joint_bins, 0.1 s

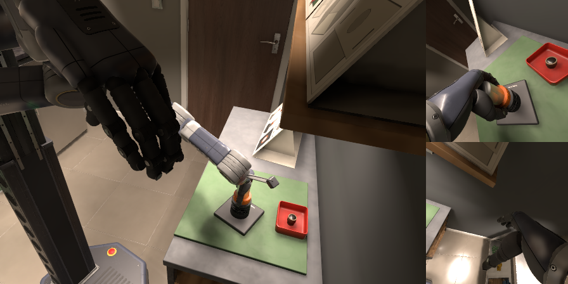R joints -41 104 37 70 -66 -110 -20, 548 -104 1421, 0 0 -100, 100 0 0, 96, tips 15 -12 123, 21 106 124, 4 106 125, -13 107 122, -28 104 102. L joints 30 47 -59 64 5 -109 115, 530 331 934, 0 0 -100, 18 -98 0, 56, tips 15 -11 124, 21 -82 126, 4 -82 125, -12 -82 122, -27 -84 109. Torso joints 711. Base. Camera 746 -267 1592, -40 70 -59, 84 53 6

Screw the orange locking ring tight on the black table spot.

128 128 128 128 128 128 128 255 128 128 128 128 128 128 128 128 128 128 128 128 128 128 128 128 128 128 128 128 128 128 108 128 123 128 128 131 128 128 125 128 128 130 128 128 129 128 128 128 128 128
